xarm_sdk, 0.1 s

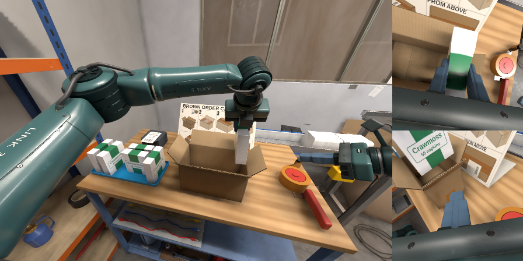R 470 -278 232, 53 71 -48, 80 -60 0, 0. L 531 -89 289, 51 -13 -85, -8 -99 10, 27. Base. Head 8 30. Camera 119 12 506, 86 12 -50, 14 -99 0
right.set_servo_cartesian([469.8, -278.4, 232.5, 179.7, -61.6, 53.7])
right.set_gripper_position(0)
left.set_servo_cartesian([530.5, -89.2, 289.0, 173.3, -30.9, -1.2])
left.set_gripper_position(212)
base.move(0.0, 0.0, 0.0)
head.move(8.0, 29.9)

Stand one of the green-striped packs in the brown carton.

right.set_servo_cartesian([469.8, -277.8, 232.6, 179.7, -61.6, 53.7])
left.set_servo_cartesian([530.4, -90.6, 277.4, 172.8, -30.3, -0.5])
left.set_gripper_position(198)
base.move(0.1, 0.3, 0.0)
head.move(7.8, 30.0)
